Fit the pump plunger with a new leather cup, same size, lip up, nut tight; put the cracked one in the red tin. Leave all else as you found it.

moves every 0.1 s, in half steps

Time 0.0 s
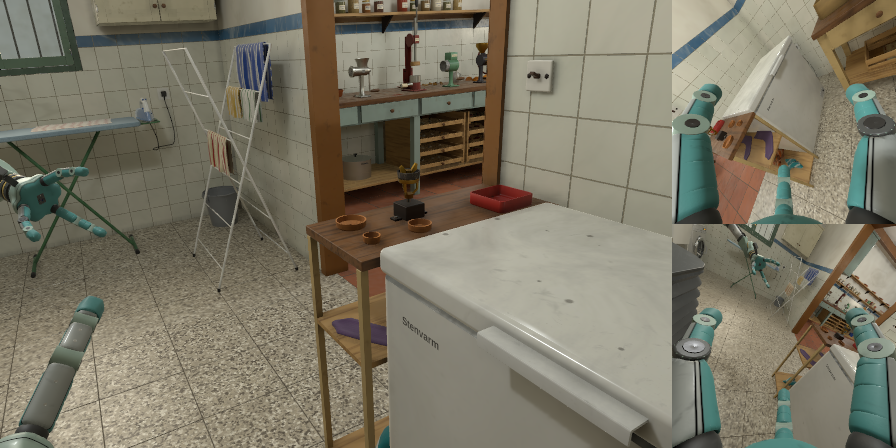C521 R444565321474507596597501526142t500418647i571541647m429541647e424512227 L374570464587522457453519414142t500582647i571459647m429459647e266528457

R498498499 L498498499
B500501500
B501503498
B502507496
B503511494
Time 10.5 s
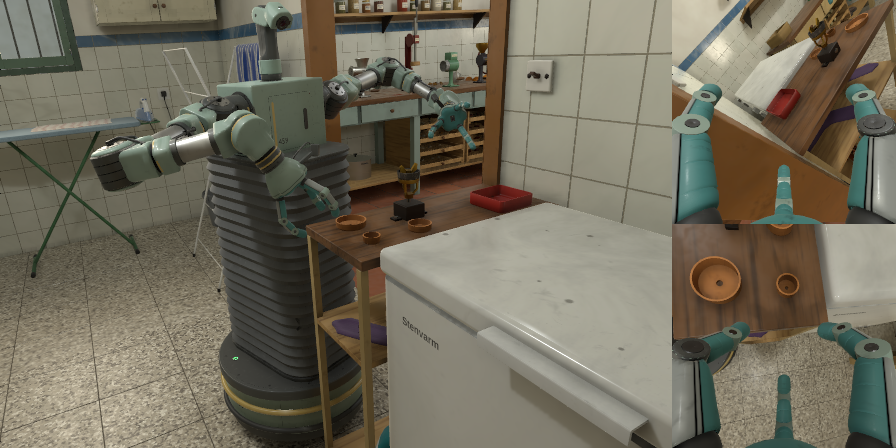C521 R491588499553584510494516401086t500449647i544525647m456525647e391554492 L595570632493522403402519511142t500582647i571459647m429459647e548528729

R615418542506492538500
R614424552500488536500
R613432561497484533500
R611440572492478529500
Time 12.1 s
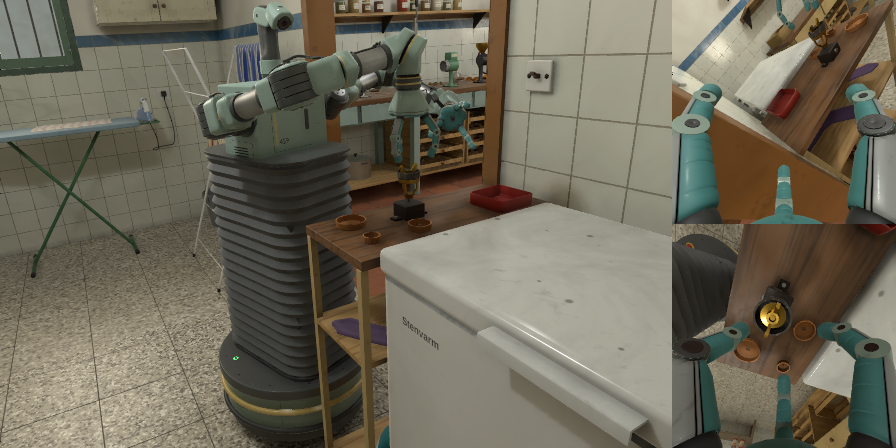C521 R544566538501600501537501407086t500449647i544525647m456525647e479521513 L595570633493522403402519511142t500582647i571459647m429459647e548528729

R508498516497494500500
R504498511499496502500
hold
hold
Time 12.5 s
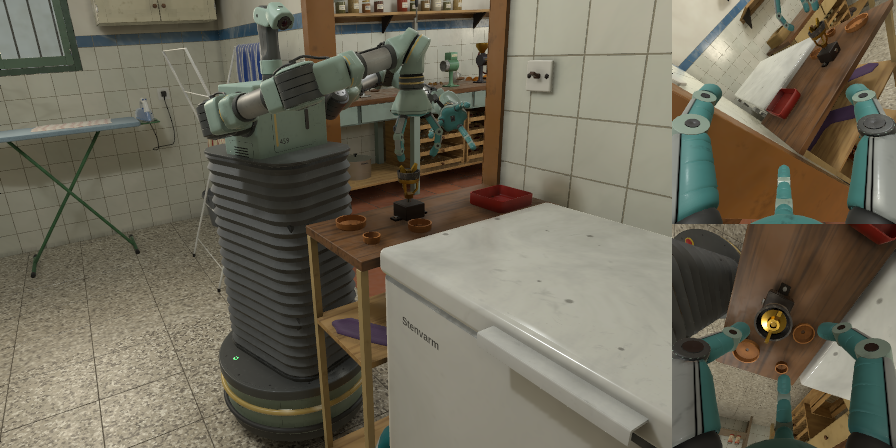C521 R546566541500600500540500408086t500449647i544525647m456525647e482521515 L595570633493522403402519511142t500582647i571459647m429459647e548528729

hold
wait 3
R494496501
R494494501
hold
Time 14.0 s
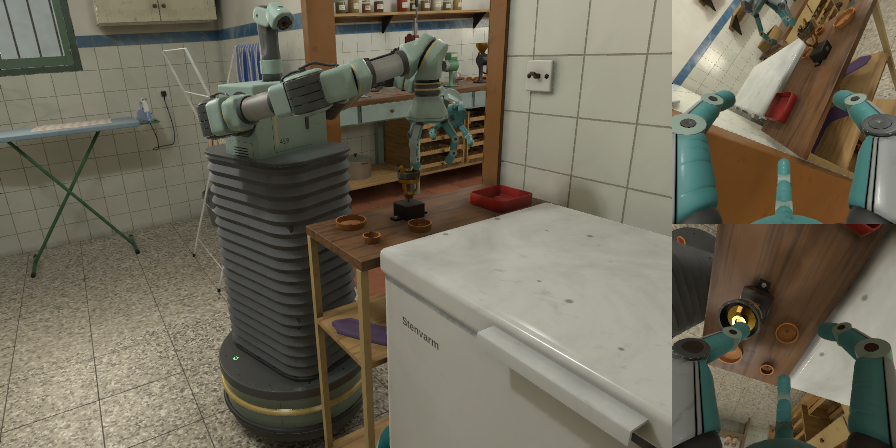C521 R554570532500600501540501408086t500449647i544525647m456525647e486525518 L593570629487526404407530520117t500567647i557467647m443467647e549528728

R506530492 L472492468508528463500t500495500i490506500m510506500
R500530500 L472492468510530462500t500495500i490506500m510506500
R501522511 L475494467508530463500t500494500i490506500m510506500
R504512521e510518510 L476494469508530463500t500492500i490506500m510506500
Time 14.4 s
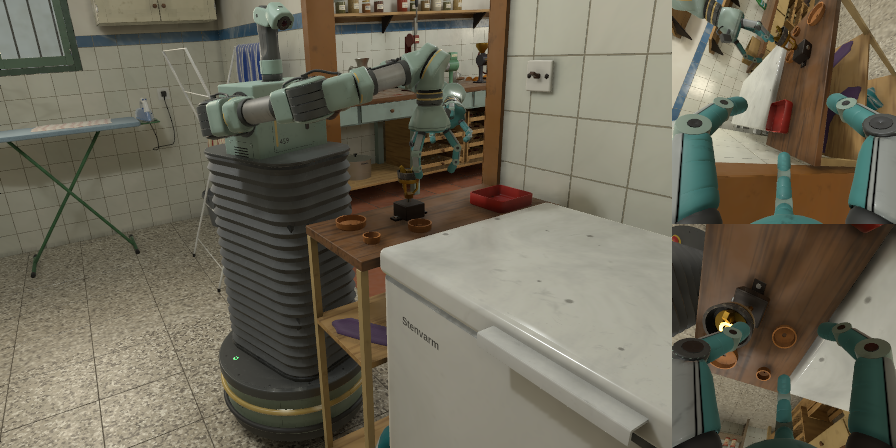C521 R555574531500600500540500408086t500449647i544525647m456525647e487529518 L589569625479533408418546535097t500561647i547473647m453473647e552530726

R502502532e510510513 L478494470508530463500t500491500i496502500m504502500
R493498538e508504509 L478494473510528462500t500491500i496502500m504502500
R469496542e492498491 L480494474510528462500t500491500i497502500m503502500
R446496539 L479492475510530462500t500492500
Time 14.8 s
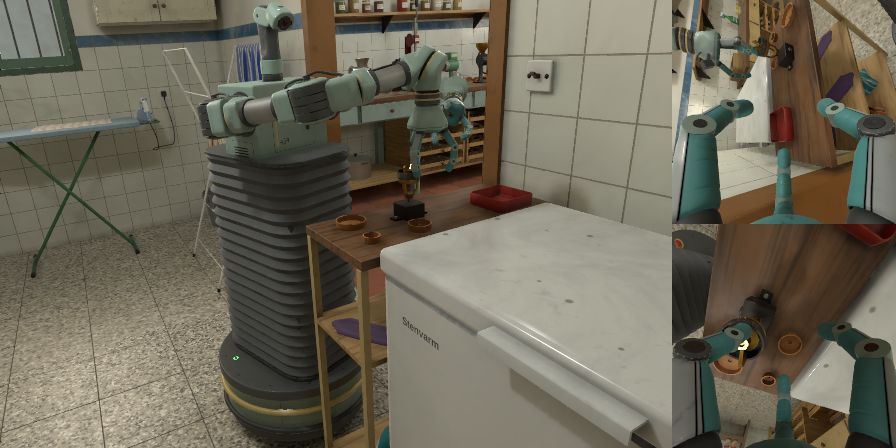C521 R554575538500600500540500408084t500451647i544525647m456525647e487529519 L585569619471545415440561552079t500549647i540477647m460477647e556533723

R429496513 L480492477508530463500t500497499i490505498m509505498
R429498480 L480492477510530462500t500498500i499500500m501500500
R454498446t500497500 L483494476510530462500t500498500
R487498429 L486492476510530462500t500498500
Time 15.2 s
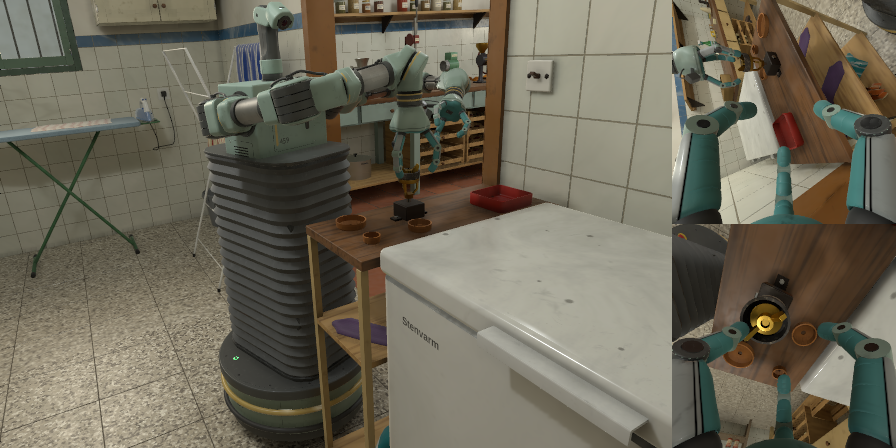C521 R544575535501600500540500408087t500447647i544525647m456525647e479528511 L582569616468556424465568564073t500546647i538478647m462478647e560539720

R528498435 L487494477510530465500i502499500
R558498459t500502500 L488494480510530465500
R567496502t500504500e558512559 L489496481511530463500
R557496540 L488494483510530462500
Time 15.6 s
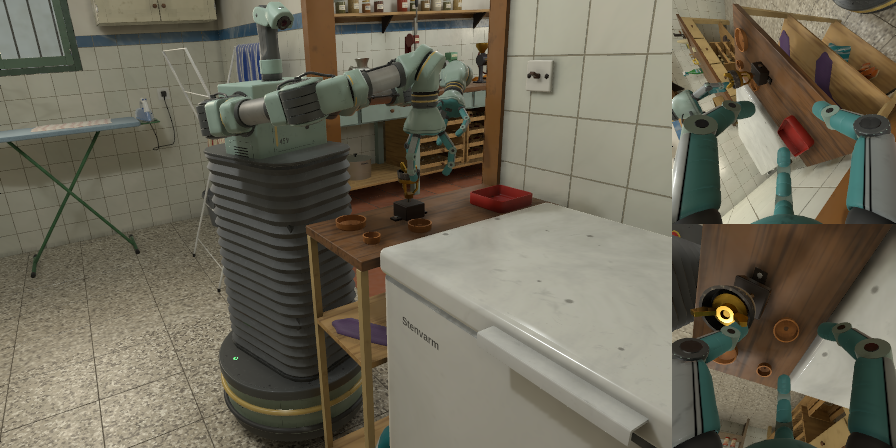C521 R552575528500600501540501408087t500446647i544525647m456525647e484530515 L581568613468565432489569571074t500545647i539477647m461477647e566547713

R524496567t500504499 L488494483511530463500
R487496574 L488494483511530463500
R448496553 L489494481511530463500
R429498523t500497500 L489494481511530463500
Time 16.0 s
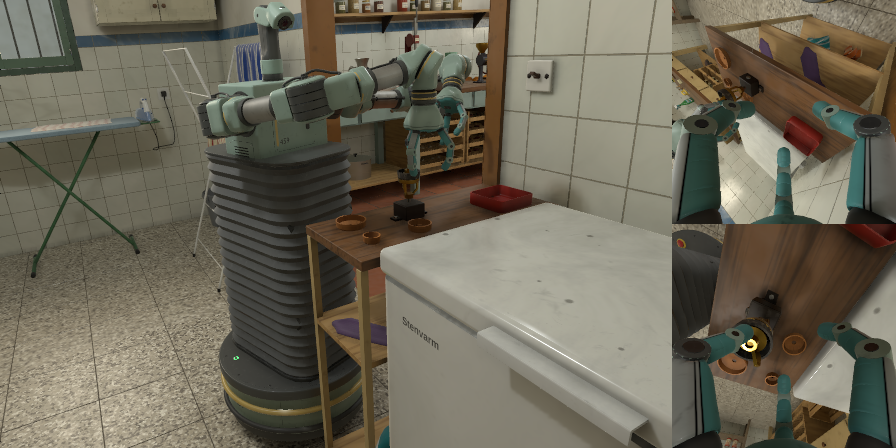C521 R553575539500600500540500408083t500453646i544525647m456525647e486528518 L580568610472576441516564575074t500545647i539477647m461477647e572551705

R430498478t500496501 L489494481511530463500
R450498448t500496501e459514458 L491494483511530463500
R486498430t500497501 L492496481510530465500
R522498433 L495496481510532465500
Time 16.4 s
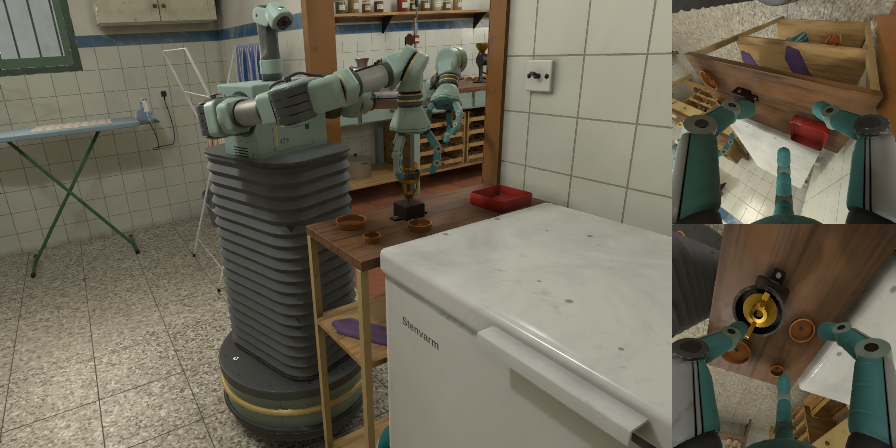C521 R545575532500600501540501408088t500446647i544525647m456525647e479529510 L579568607481585452545551573074t500545647i539477647m461477647e576551697

R554498464t500501500 L495498481510532465500
R568498498t500503500 L494498482508532463500
R556498539t500504500 L494498482508530463500
R529496563t500504500 L494496482508530463500
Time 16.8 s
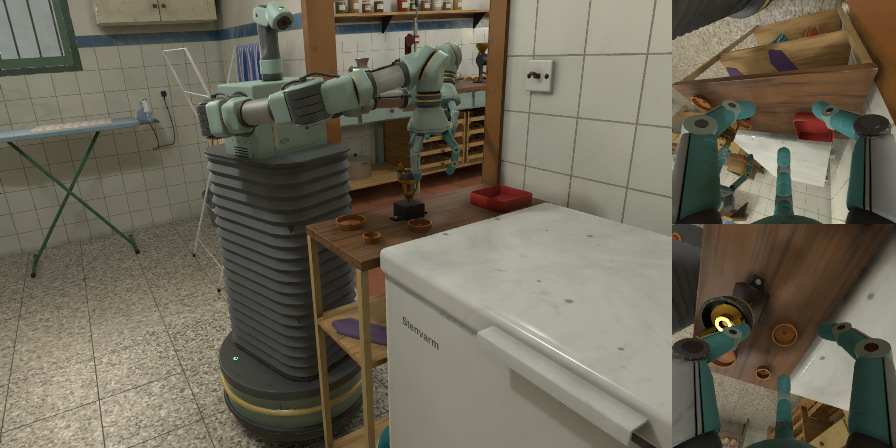C521 R555575531500600501540501409085t500450647i544525647m456525647e486530517 L579569604491591459567536565074t500545647i539477647m461477647e579549690

R488496570 L495496481510532465500
R453496557 L493496479510532465500
R431496522e459500458 L493496479510532465500
R427496486t500497500 L492498478508532463500
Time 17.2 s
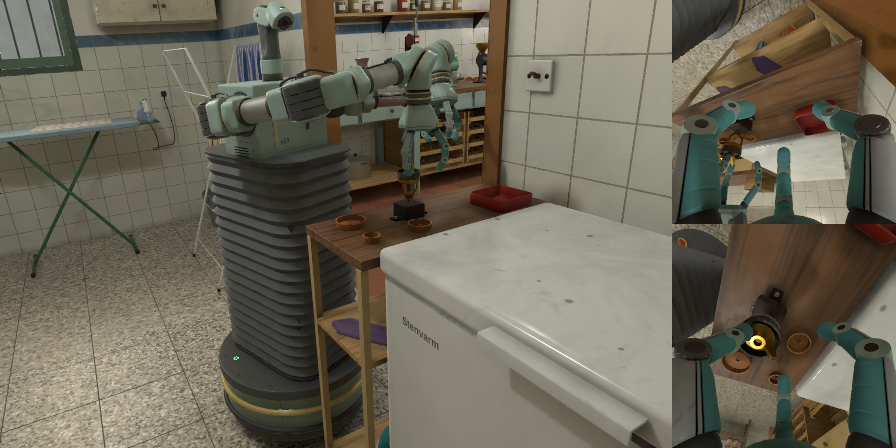C521 R549575539500600500540500408084t500451647i544525647m456525647e484528516 L579568601503593465584517552074t500545647i539477647m461477647e582546684

R450498450 L493498477508532463500
R480498431t500497499 L495500478510532465500
R522498436 L496498476510532465500
R552498457 L497500478510532465500
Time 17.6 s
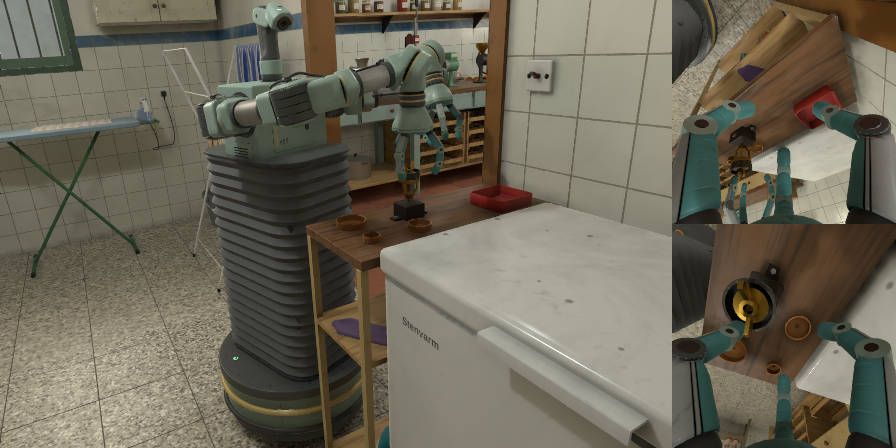C521 R547575529500600501540501408088t500445646i544525647m456525647e479529510 L578569597517593468594495535074t500545647i539477647m461477647e583543678

R565496498t500504500 L496500476508532463500
R558496533 L496502476507532465500
R529496561t500505500e539504541 L496500476507532465500
R496496570 L494500475509530466500
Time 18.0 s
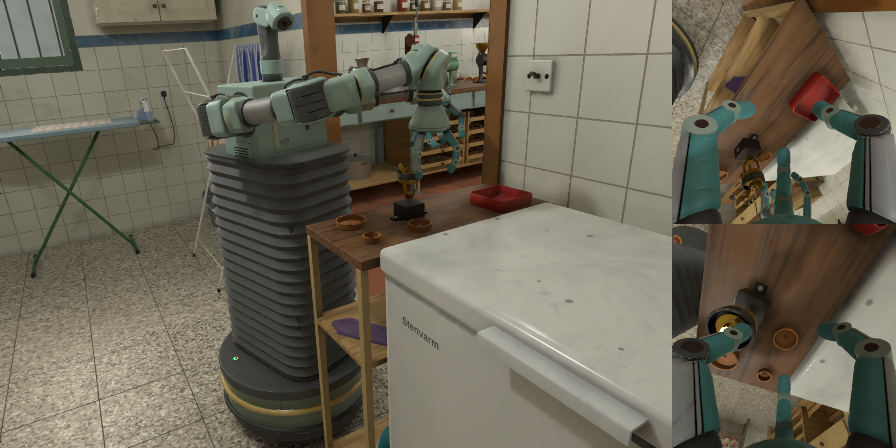C521 R555575534500600500540501408084t500451646i544525647m456525647e487529519 L579569593530590468595474516074t500545647i539477647m461477647e584540674

R457496555t500500501 L493498477509528466500
R432498528t500498501 L492500478508524471500
R430498486t500496501 L495498483505518478500
R445498454 L496498489503512487500
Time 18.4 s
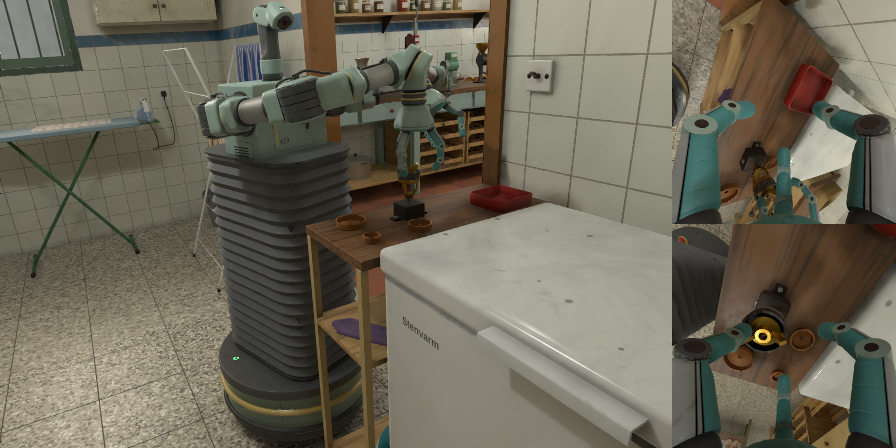C521 R546575538501600500540500408085t500450647i544525647m456525647e482528513 L578570589539586467591459502074t500545647i539477647m461477647e585538669

R482498435500500500500t500497500 L498496493502508491500
R516498434e506518502 L497498495502506494500
R549498460 L497498495502504494500
R564498489t500503500 L498500496502504494500
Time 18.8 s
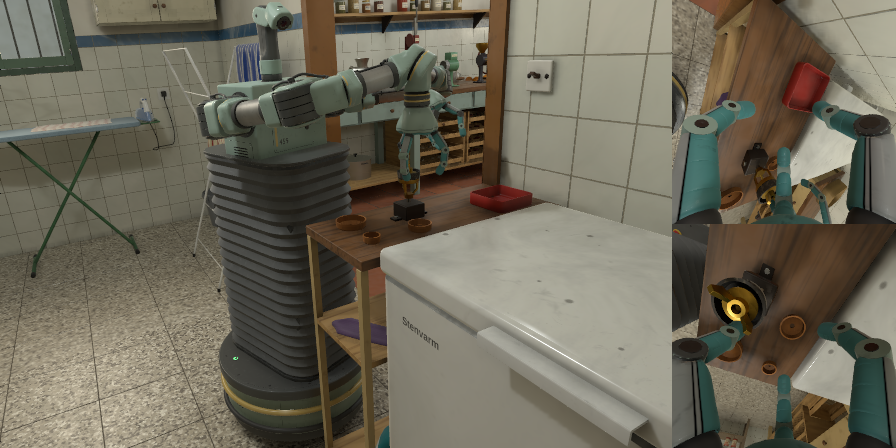C521 R548575529500600501540500408088t500445647i544525647m456525647e481530512 L578569588541585466590456499074t500545647i539477647m461477647e585537668

R555496530t500504500
R534496557t500504500
R501496564
R475496554
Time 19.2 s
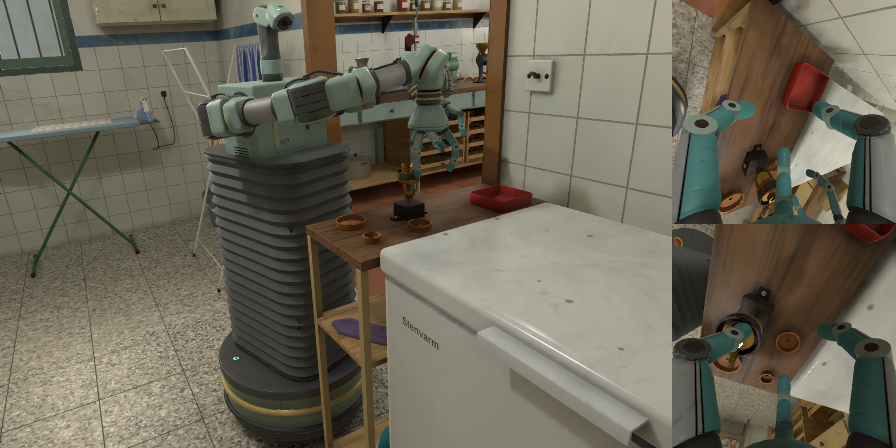C521 R555575535500600500540500409084t500451647i544525647m456525647e488529519 L579570588542584466589454498074t500545647i539477647m461477647e585537668

R462496532t500499500
R465496516
R476498504t500499500
Rt500499500
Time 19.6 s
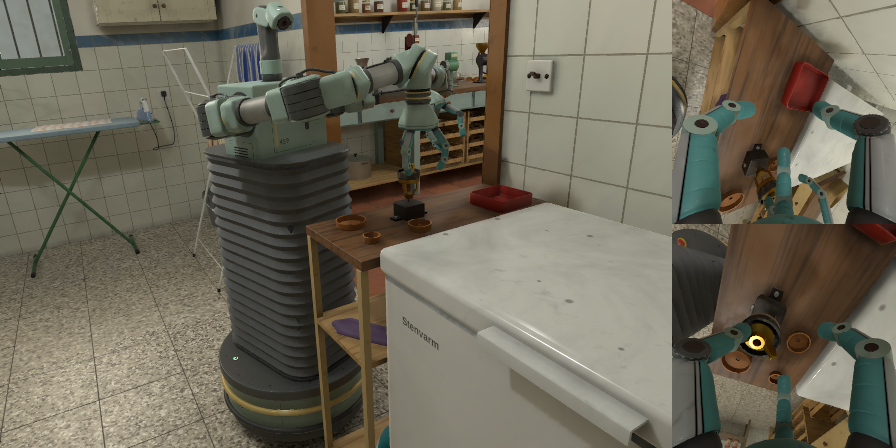C521 R550575539501600500540500408085t500450647i544525647m456525647e484528516 L578570588542584466589454498074t500545647i539477647m461477647e585537668

hold
hold
hold
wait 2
L496496499
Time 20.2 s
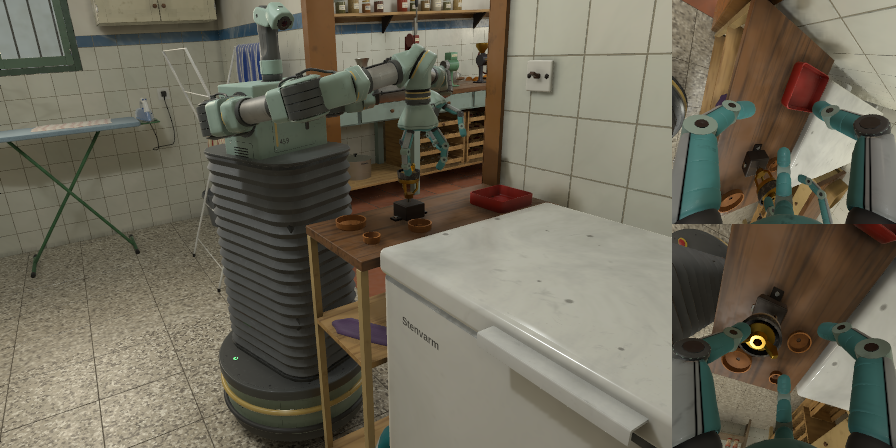C521 R550575539500600500540500408085t500449647i544525647m456525647e484528516 L578570588542584466589454498074t500545647i539477647m461477647e585537668

L493494499
hold
hold
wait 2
R496500512500498500500
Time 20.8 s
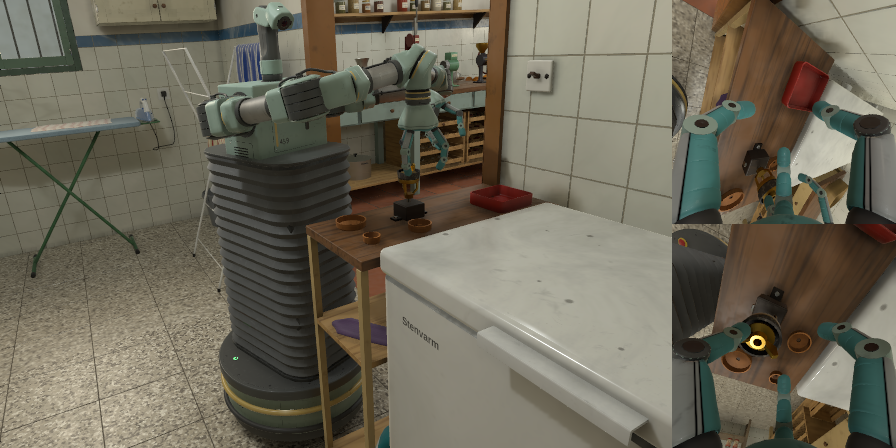C521 R550575539500600500540500408085t500449647i544525647m456525647e484528516 L578569588542584466589454498074t500545647i539477647m461477647e585537667

R494502521500494500500e506512505
R487502526500492500500e508514503
R482500519500492500500 L497496500
R479496507500494500500
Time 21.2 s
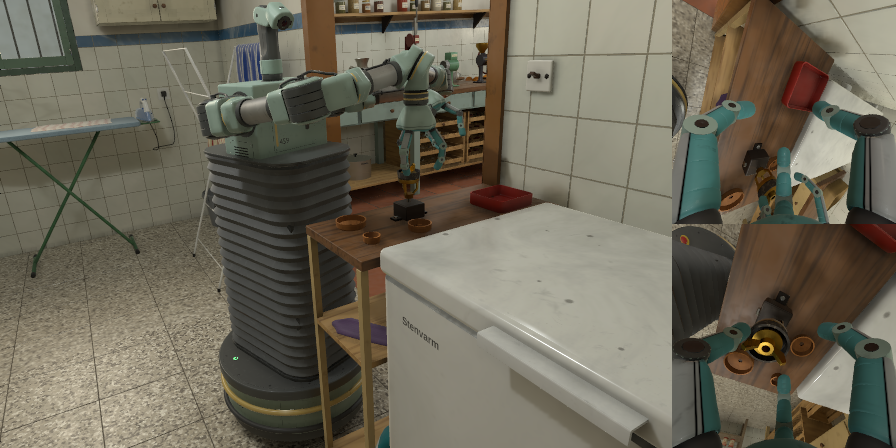C521 R549575543500600500544500410085t500449647i544525647m456525647e485529516 L578569588542584466589454498074t500545647i539477647m461477647e585537667

R481496495500494500500
R485496493
hold
hold
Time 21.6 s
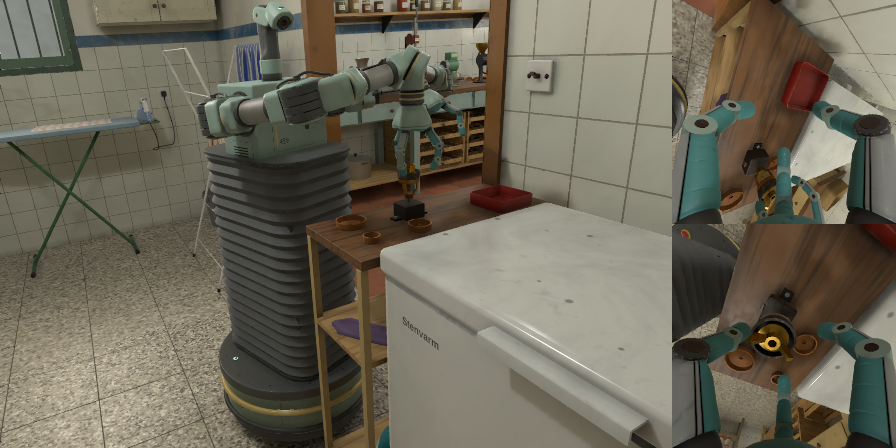C521 R547575542500600500546500411085t500449647i544525647m456525647e483529514 L578569588542584466589454498074t500545647i539477647m461477647e585536667

Rt500504500i496498500m504498500
Rt500505500i496497500m504497500
Rt500505500i496497500m504497500
Rt500505500i496497500m504497500
Rt500500499i496498500m504498500
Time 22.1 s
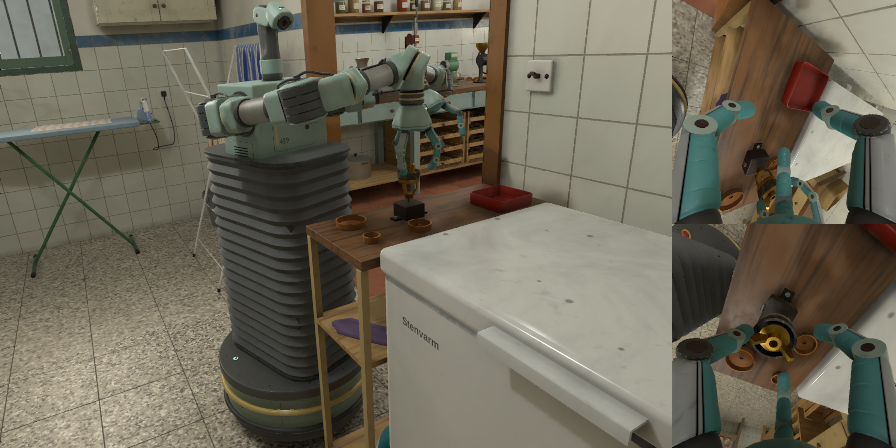C521 R547575542500600500546500411076t500454647i540523647m460523647e483529514 L578569588542584466589454498074t500545647i539477647m461477647e585537668

Rt500499500i496498500m505498500
Rt500499500i496498500m505498500
Ri496498500m504498500
Ri496498500m504497500
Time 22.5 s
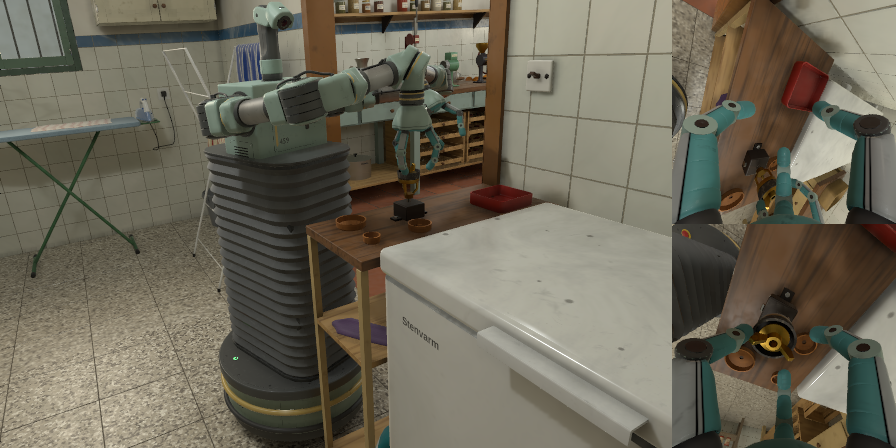C521 R547575542500600500546500411070t500453647i536520647m465520647e483529514 L578569588542584466589454498074t500545647i539477647m461477647e585536667

Ri496498500m504497500
Ri496497500m504497500
Ri496497500m505498500
Ri495497500m505498500
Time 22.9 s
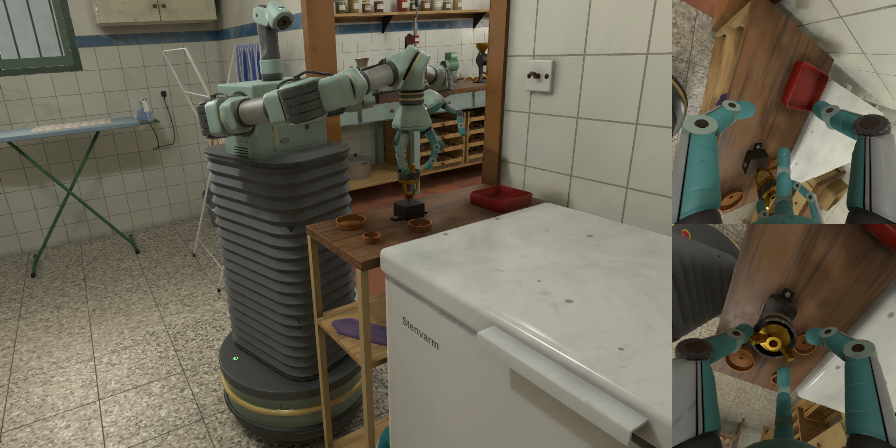C521 R547575542500600500546500411064t500453647i532518647m469518647e483529514 L578569588542584466589454498074t500545647i539477647m461477647e585536667

Ri495498500m505498500
Ri495498500m504497500
Ri495498500m504497500
Ri496497500m504497500
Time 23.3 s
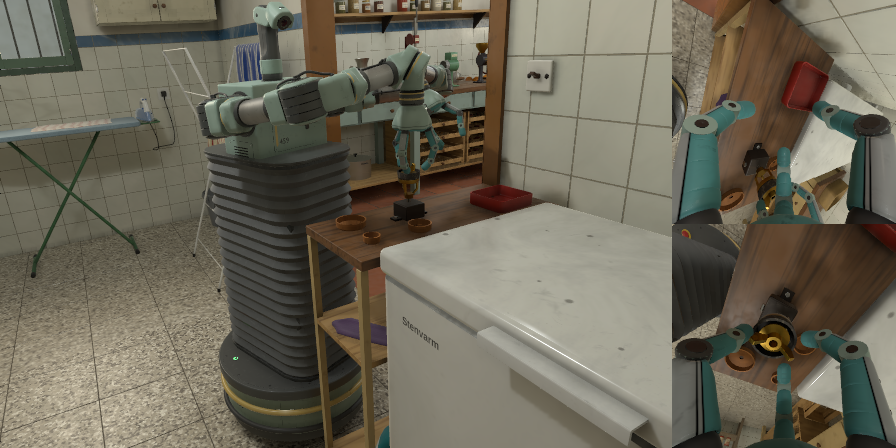C521 R547575542500600500546500411055t500453647i526515647m475515647e483529514 L578569588542584466589454498074t500545647i539477647m461477647e585536667

Ri496497500m504497500
Ri496497500m505498500
Ri495498500m505498500
Ri495498500m505498500
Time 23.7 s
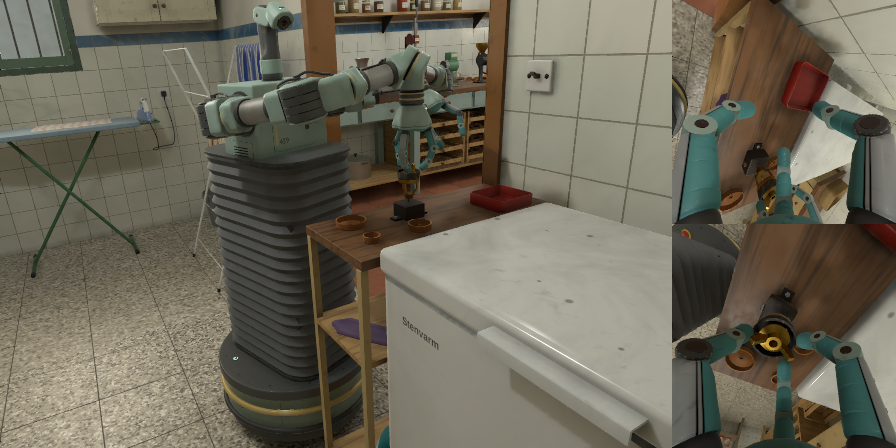C521 R547575542500600500546500411047t500453647i521512647m480512647e483529514 L578569588542584466589454498074t500545647i539477647m461477647e585536667

Ri495498500m504497500
Ri496497500m504497500
Ri496497500m504497500
Ri496497500m505497500
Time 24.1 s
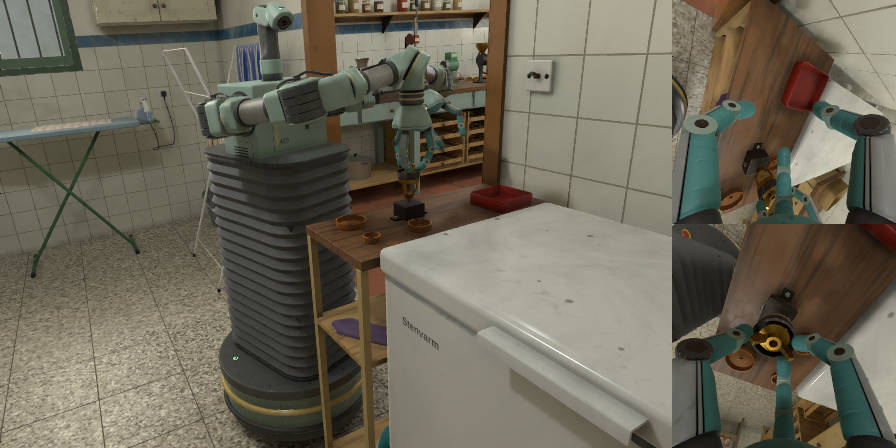C521 R547575542500600500546500411040t500453647i516509647m484509647e483529514 L578569588542584466589454498074t500545647i539477647m461477647e585536667

Ri495497500m505497500
Ri495497500m505497500
Ri495497500m505497500
Ri495497500m505497500
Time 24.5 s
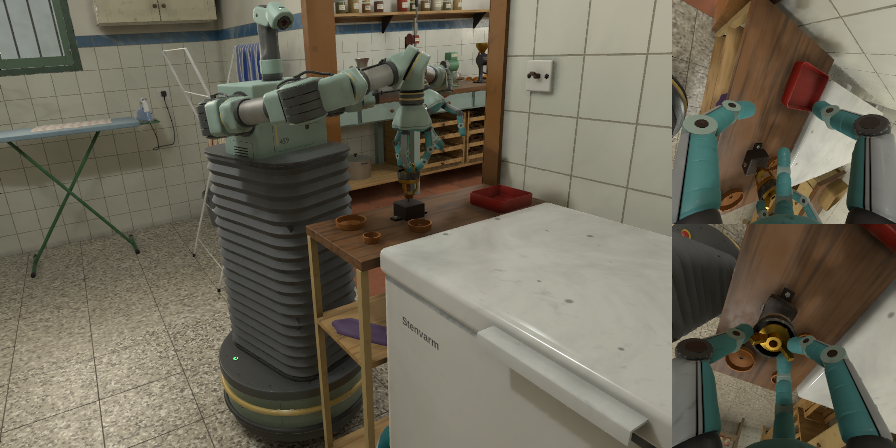C521 R547575542500600500546500411032t500453647i511506647m490506647e483529514 L578569588542584466589454498074t500545647i539477647m461477647e585536667

Ri495497500m505497500
Rt500501500i498499499m502499499
Rt500506499i493497495m507496495
Rt500510498i488494492m512494492
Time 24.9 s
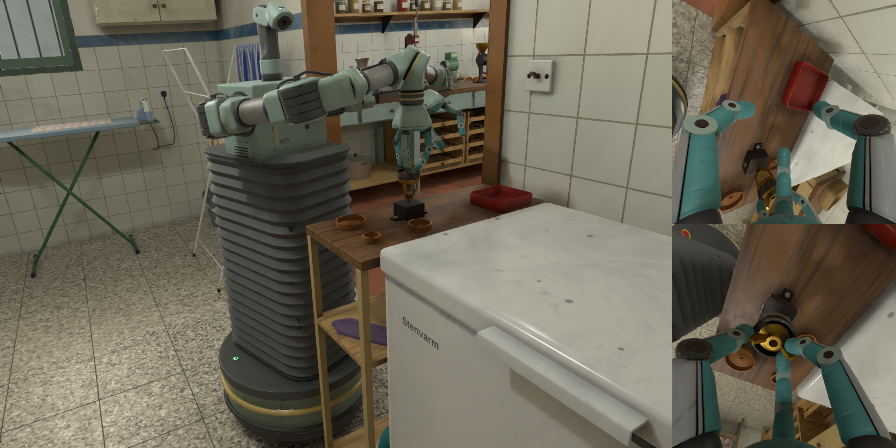C521 R547575542500600500546500411028t500454647i509505647m492504647e483529514 L578569588542584466589454498074t500545647i539477647m461477647e585537667

Rt500513498i486492491m515492490
Rm514493491
hold
Ri487494492
Rt500510498i486494492
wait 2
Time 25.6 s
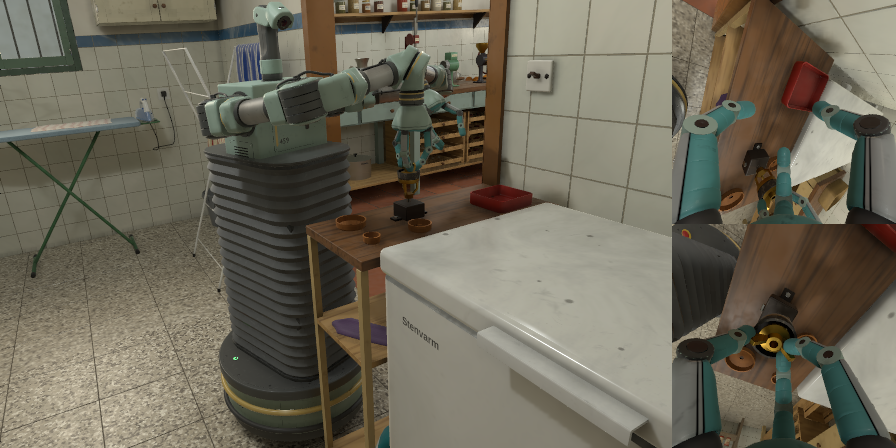C521 R546575542500600500546500411025t500455646i508503646m492504646e483529514 L578569588542584466589454498074t500545647i539477647m461477647e585536667

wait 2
R497490498
R497482498
R498472499i486495492m514494492
R494464498498500499500 L494496498
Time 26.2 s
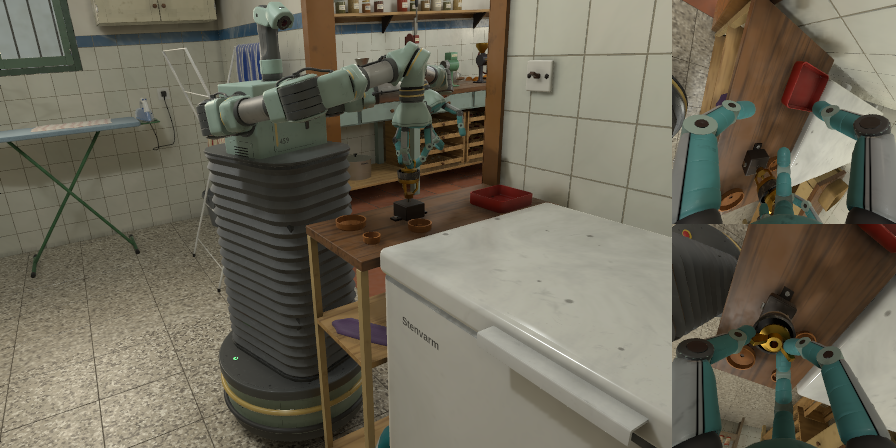C521 R547573542500600500546500411025t500456646i508504646m492504646e483527514 L578569588542584466589454498074t500545647i539477647m461477647e585537667

R485462490497500495500 L487494487503500502500
R467462477491500488500 L475490470507500508500
R440478453485500478500 L458484444513500516500
R416498432479500471500e402520418 L439478422518500522500
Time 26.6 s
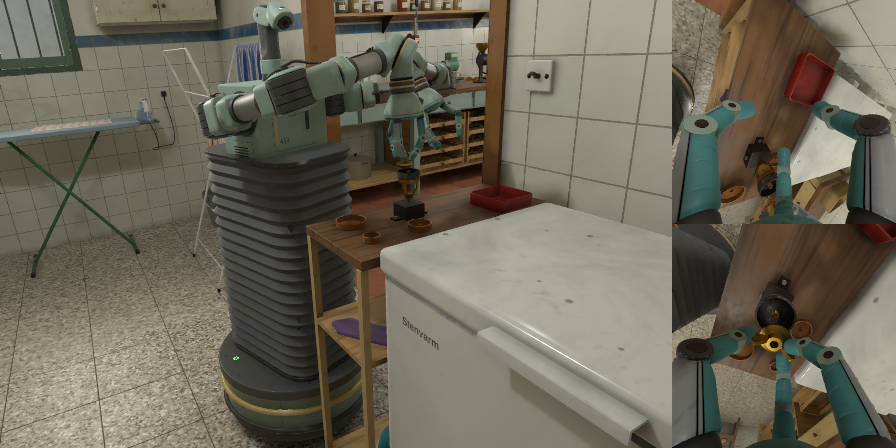C521 R541568537508599494546491411025t500456646i508504646m492504646e477523510 L574568583538588470591459496074t500545647i539477647m461477647e585535661

R399520415476500466500e381548406 L427476405522500527500
R392536410474500465500e370566410 L422476398523500529500
R394542412473500463500e362574420 L421482397524500531500
R397544417472500465500i486496493m514494492e360580433 L422486398522500530500
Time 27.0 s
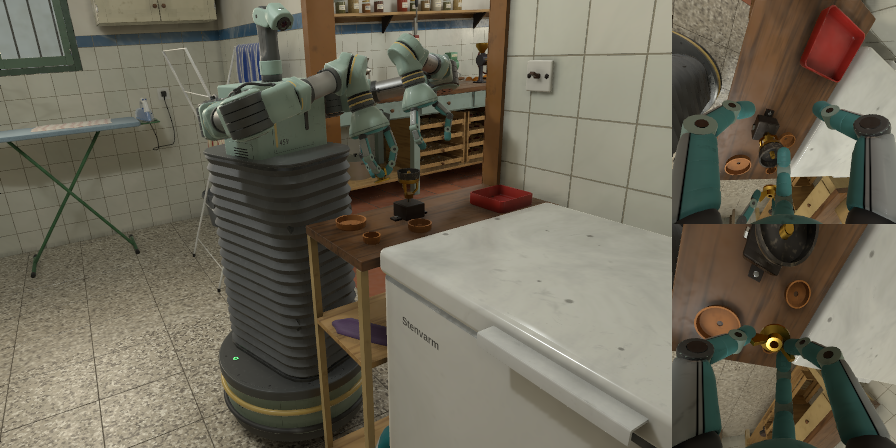C521 R524574522529594479541468415025t500456646i508504646m492504646e456532495 L561565566522596483597477491074t500545647i539477647m461477647e582529637

R406538426475500467500e367580449 L423492401522502530500
R420530437478500473500e383574464 L427500405522502527500
R440518453485500480500e412558479 L437508418519500525500e465498422
R461510469489500489500 L449518435515500520500e460506418
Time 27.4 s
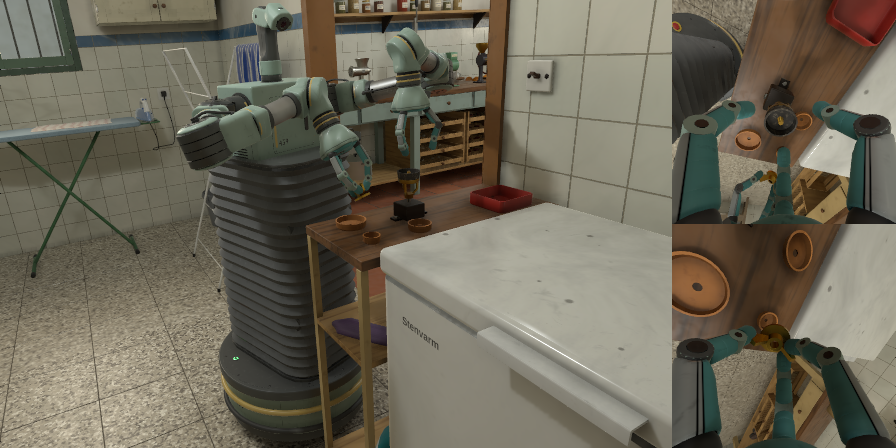C521 R512579511543585468535452419025t500456646i508505647m492504647e435544488 L548566550506600495599494489074t500545647i539477647m461477647e574527616

R478504485 L466520456512500514500
L478518473508500509500
L490510490503500505500
L496504499
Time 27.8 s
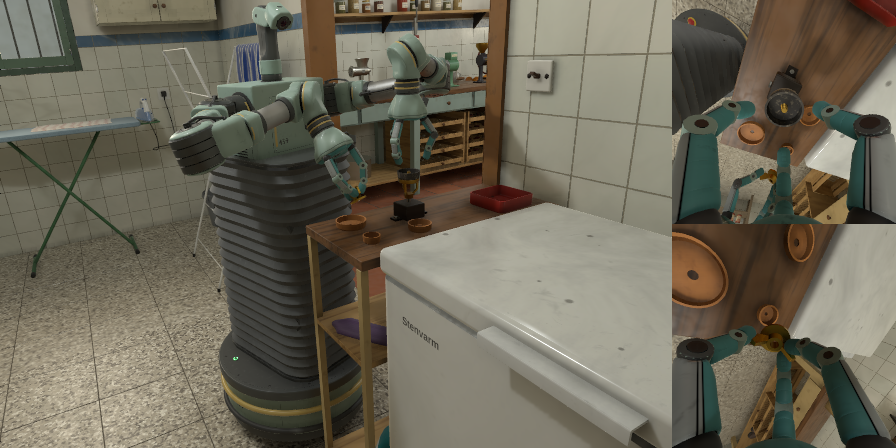C521 R510579509544584467534450420025t500456646i508505647m492504647e431546487 L544569545500600501599500489074t500545647i539477647m461477647e570528608

hold
hold
Ri485496492m515495492
R500496503
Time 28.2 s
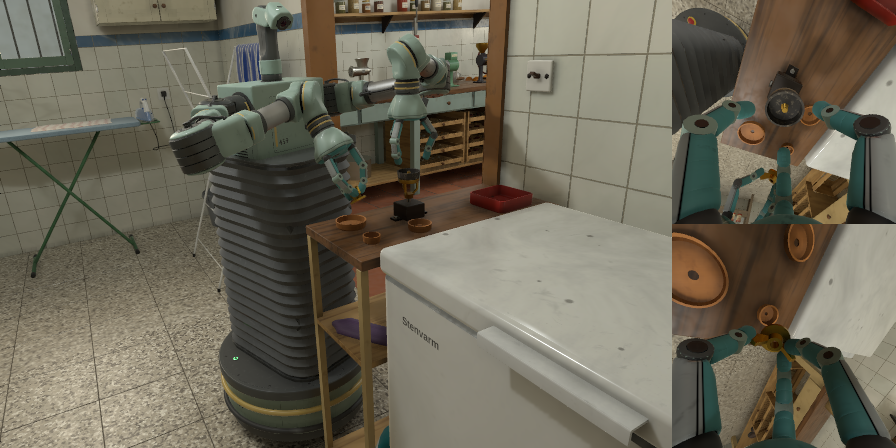C521 R510579509543584467534450420025t500456646i508505647m492505647e431546487 L544569545500600500599500489074t500545647i539477647m461477647e570528608

R502496504 L503498505
R503496505500500497500
hold
hold
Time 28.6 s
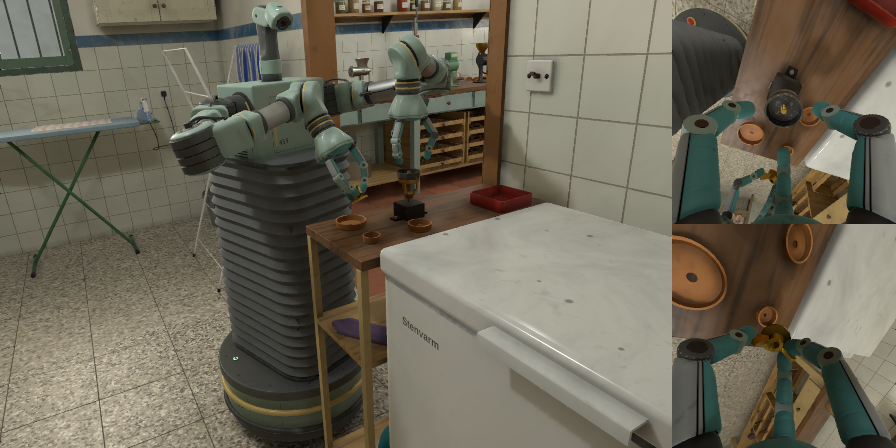C521 R510579509544583467534450420025t500457646i508505647m492505647e431546487 L545569546500600500599500489074t500545647i539477647m461477647e571528608

R500496503500500500500
hold
hold
L499510504
L499528504
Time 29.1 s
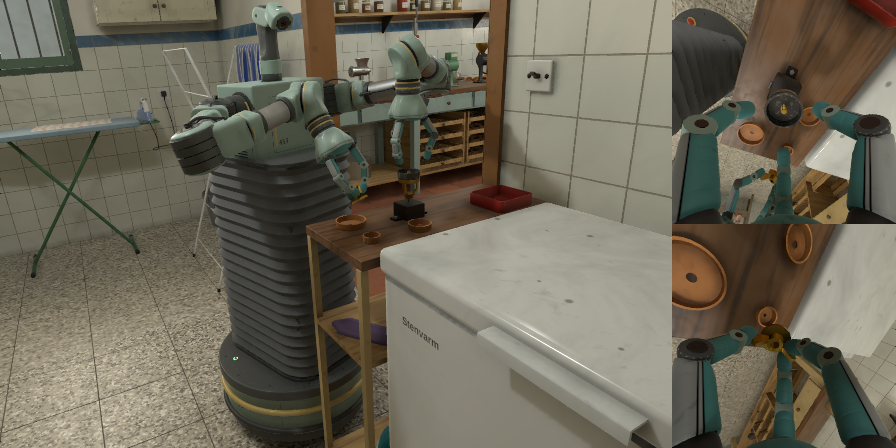C521 R511579509544583467534450420025t500457646i508505647m492505647e431546487 L545569546500600500599500489074t500545647i539477647m461477647e571529608

L499542504
L500548503t500498500i499501500m501501500
L500540503t500495500i496503500m504503500
L500530503
